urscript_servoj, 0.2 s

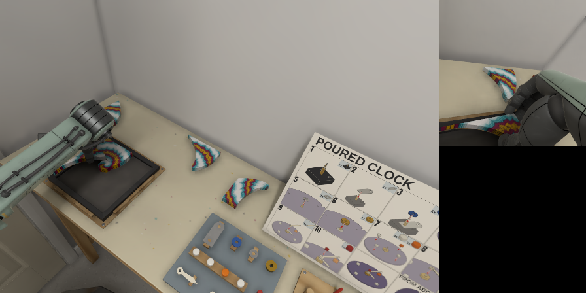R joints 7 -6 100 33 -74 -47, 477 82 46, -9 13 -99, 77 64 2, 32, tips 19 29 149, 31 80 150, 8 81 149, -14 52 67. Torso joints 836. Base. Camera 101 -402 666, 67 16 -73, 35 -93 12
servoj([0.1212, -0.1073, 1.7476, 0.5843, -1.2873, -0.8238])
rq_move(184)
set_thumb([0.019, 0.029, 0.149])
set_index([0.031, 0.080, 0.150])
set_middle([0.008, 0.081, 0.149])
set_ring([-0.014, 0.052, 0.067])
set_torso([0.836])
set_base([0.000, 0.000, 0.0000])

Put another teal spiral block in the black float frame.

servoj([0.1219, -0.1104, 1.7504, 0.5790, -1.2779, -0.8094])
rq_move(218)
set_thumb([0.020, 0.038, 0.147])
set_index([0.030, 0.076, 0.149])
set_middle([0.008, 0.077, 0.148])
set_ring([-0.014, 0.052, 0.068])
